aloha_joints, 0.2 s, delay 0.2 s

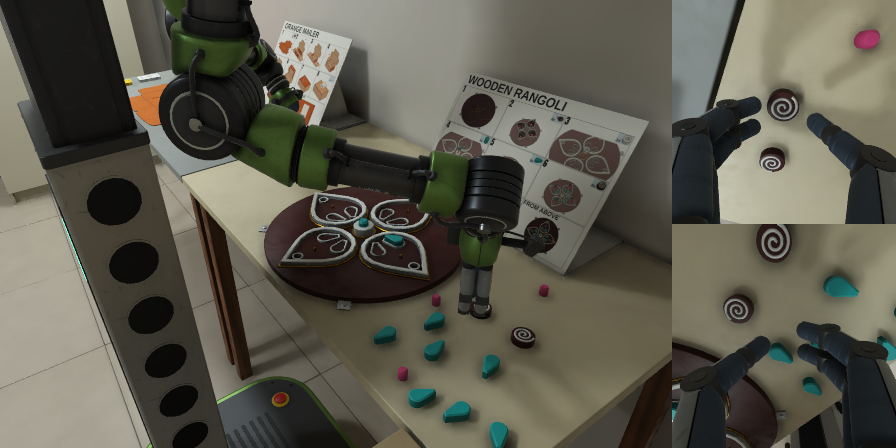R joints 43 -20 98 41 -78 87, 308 -332 76, 0 1 -100, -74 -67 -1, 24, tips 0 -21 146, 12 20 147, -12 20 147. L joints 44 14 57 36 -90 61, 422 464 46, 0 0 -100, 36 -93 0, 42, tips 0 30 145, 12 -29 147, -12 -29 147. Torso joints 808. Base. Camera -180 -726 598, 45 72 -53, 83 -56 -5
[0.775, 0.253, 0.989, 0.635, -1.565, 1.058, 0.33, 0.000, 0.030, 0.145, 0.012, -0.029, 0.147, -0.012, -0.029, 0.147, 0.750, -0.343, 1.714, 0.722, -1.367, 1.510, 0.19, 0.000, -0.021, 0.146, 0.012, 0.020, 0.147, -0.012, 0.020, 0.147, 0.808, 0.000, 0.000, 0.000]

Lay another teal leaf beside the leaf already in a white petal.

[0.775, 0.253, 0.989, 0.634, -1.564, 1.058, 0.33, 0.000, 0.030, 0.145, 0.012, -0.029, 0.147, -0.012, -0.029, 0.147, 1.296, -0.378, 1.730, 0.633, -1.656, 1.115, 0.19, 0.000, -0.022, 0.145, 0.012, 0.019, 0.146, -0.012, 0.019, 0.147, 0.808, 0.000, 0.000, 0.000]
